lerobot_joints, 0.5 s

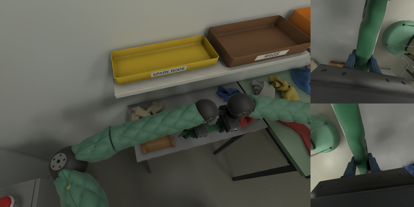R joints 80 46 -73 124 89 -102 -12, 625 -143 72, 0 0 -100, 100 -3 0, 34. L joints 89 31 -84 117 91 -95 -5, 629 -6 73, 0 0 -100, -100 3 0, 34. Torso joints 455. Base. Camera 417 211 748, 52 -9 -85, -21 -98 -3
{"right_j1.pos": 79.7, "right_j2.pos": 46.2, "right_j3.pos": -72.9, "right_j4.pos": 123.9, "right_j5.pos": 88.8, "right_j6.pos": -101.8, "right_j7.pos": -11.6, "right_grip.pos": 31, "left_j1.pos": 88.9, "left_j2.pos": 30.9, "left_j3.pos": -83.9, "left_j4.pos": 117.5, "left_j5.pos": 91.4, "left_j6.pos": -95.4, "left_j7.pos": -5.2, "left_grip.pos": 31, "t1.pos": 454.5, "forward.pos": 0.0, "left.pos": 0.0, "turn_left.pos": 0.0}

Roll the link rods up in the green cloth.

{"right_j1.pos": 79.3, "right_j2.pos": 46.3, "right_j3.pos": -73.3, "right_j4.pos": 124.1, "right_j5.pos": 88.2, "right_j6.pos": -101.2, "right_j7.pos": -11.7, "right_grip.pos": 27, "left_j1.pos": 88.4, "left_j2.pos": 30.9, "left_j3.pos": -84.2, "left_j4.pos": 117.5, "left_j5.pos": 90.8, "left_j6.pos": -95.1, "left_j7.pos": -5.2, "left_grip.pos": 29, "t1.pos": 493.6, "forward.pos": -0.1, "left.pos": 0.0, "turn_left.pos": 0.0}
